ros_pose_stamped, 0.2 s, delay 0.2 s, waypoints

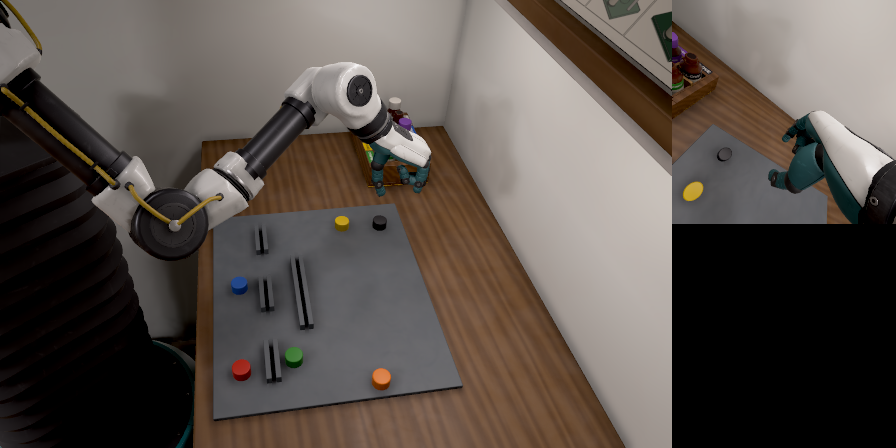R 496 -487 153, -2 -3 -100, 82 -58 0, 31, tips 15 15 124, 15 79 126, 6 44 74, -10 40 66, -21 39 59. Base. Camera -116 -922 735, 54 51 -67, 71 -70 3
pose: {position: {x: 0.4962, y: -0.4870, z: 0.1534}, orientation: {x: 0.888, y: 0.460, z: -0.017, w: 0.010}}
gripper: {position: 0.0314}
thumb: {thumb_x: 0.0147, thumb_y: 0.0150, thumb_z: 0.1242}
index: {index_x: 0.0150, index_y: 0.0791, index_z: 0.1257}
middle: {middle_x: 0.0062, middle_y: 0.0438, middle_z: 0.0740}
ring: {ring_x: -0.0097, ring_y: 0.0403, ring_z: 0.0656}
little: {little_x: -0.0214, little_y: 0.0389, little_z: 0.0594}
base: {forward: 0.0000, left: 0.0000, turn_left: 0.000}

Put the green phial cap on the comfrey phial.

pose: {position: {x: 0.4960, y: -0.4857, z: 0.1537}, orientation: {x: 0.888, y: 0.460, z: -0.017, w: 0.011}}
thumb: {thumb_x: 0.0147, thumb_y: 0.0151, thumb_z: 0.1242}
index: {index_x: 0.0150, index_y: 0.0789, index_z: 0.1257}
middle: {middle_x: 0.0060, middle_y: 0.0440, middle_z: 0.0733}
ring: {ring_x: -0.0098, ring_y: 0.0395, ring_z: 0.0643}
little: {little_x: -0.0210, little_y: 0.0391, little_z: 0.0587}
base: {forward: 0.0062, left: -0.0078, turn_left: -0.166}
